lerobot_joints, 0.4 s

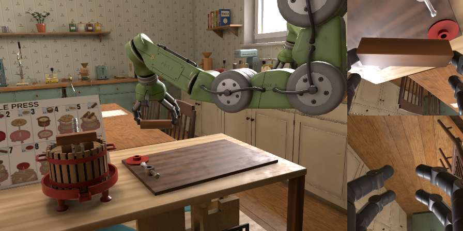R joints 30 -3 92 35 43 -123 -47, 548 -467 280, 36 -20 -91, 50 86 0, 26, tips 19 -21 146, 18 21 146, -18 21 147, -18 -21 146. L joints 15 -5 79 42 72 -128 -100, 588 221 205, 30 -37 -88, 76 64 -1, 103, tips 18 59 146, 18 -60 146, -18 -68 147, -18 68 147. Torso joints 680. Base. Camera -209 774 413, 77 -60 -21, -62 -78 -4
{"right_j1.pos": 30.1, "right_j2.pos": -2.9, "right_j3.pos": 91.7, "right_j4.pos": 35.1, "right_j5.pos": 43.1, "right_j6.pos": -123.3, "right_j7.pos": -47.0, "right_grip.pos": 20, "right_thumb_x.pos": 18.7, "right_thumb_y.pos": -20.9, "right_thumb_z.pos": 146.4, "right_index_x.pos": 18.4, "right_index_y.pos": 20.9, "right_index_z.pos": 146.4, "right_middle_x.pos": -18.4, "right_middle_y.pos": 20.9, "right_middle_z.pos": 146.6, "right_ring_x.pos": -18.4, "right_ring_y.pos": -21.0, "right_ring_z.pos": 146.5, "left_j1.pos": 15.1, "left_j2.pos": -5.4, "left_j3.pos": 79.1, "left_j4.pos": 42.2, "left_j5.pos": 72.0, "left_j6.pos": -127.8, "left_j7.pos": -100.4, "left_grip.pos": 82, "left_thumb_x.pos": 18.3, "left_thumb_y.pos": 59.1, "left_thumb_z.pos": 145.8, "left_index_x.pos": 18.4, "left_index_y.pos": -60.0, "left_index_z.pos": 145.6, "left_middle_x.pos": -18.4, "left_middle_y.pos": -68.4, "left_middle_z.pos": 146.9, "left_ring_x.pos": -18.4, "left_ring_y.pos": 68.3, "left_ring_z.pos": 146.5, "t1.pos": 679.9, "forward.pos": 0.0, "left.pos": 0.0, "turn_left.pos": 0.0}

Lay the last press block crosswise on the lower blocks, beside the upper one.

{"right_j1.pos": 30.1, "right_j2.pos": -3.0, "right_j3.pos": 91.8, "right_j4.pos": 35.1, "right_j5.pos": 43.1, "right_j6.pos": -123.3, "right_j7.pos": -47.0, "right_grip.pos": 21, "right_thumb_x.pos": 18.7, "right_thumb_y.pos": -20.7, "right_thumb_z.pos": 147.1, "right_index_x.pos": 18.4, "right_index_y.pos": 21.6, "right_index_z.pos": 147.1, "right_middle_x.pos": -18.4, "right_middle_y.pos": 20.7, "right_middle_z.pos": 146.6, "right_ring_x.pos": -18.4, "right_ring_y.pos": -21.1, "right_ring_z.pos": 146.4, "left_j1.pos": 23.1, "left_j2.pos": 8.3, "left_j3.pos": 72.7, "left_j4.pos": 35.3, "left_j5.pos": 68.4, "left_j6.pos": -124.9, "left_j7.pos": -98.8, "left_grip.pos": 70, "left_thumb_x.pos": 18.6, "left_thumb_y.pos": 49.5, "left_thumb_z.pos": 146.3, "left_index_x.pos": 18.4, "left_index_y.pos": -45.0, "left_index_z.pos": 146.8, "left_middle_x.pos": -18.4, "left_middle_y.pos": -68.4, "left_middle_z.pos": 146.8, "left_ring_x.pos": -18.4, "left_ring_y.pos": 69.2, "left_ring_z.pos": 146.3, "t1.pos": 679.9, "forward.pos": 0.0, "left.pos": 0.0, "turn_left.pos": 0.0}
